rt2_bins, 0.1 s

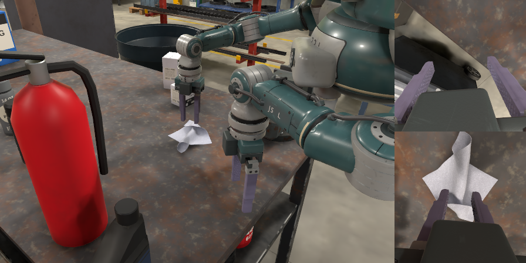R 378 -265 957, 0 0 -100, 88 -47 0, 34. L 317 134 1011, 0 0 -100, 0 -100 0, 80. Camera 467 591 1440, -11 -84 -53, -99 13 1

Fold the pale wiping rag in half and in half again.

0 130 131 120 128 128 125 148 128 128 128 128 128 128 0
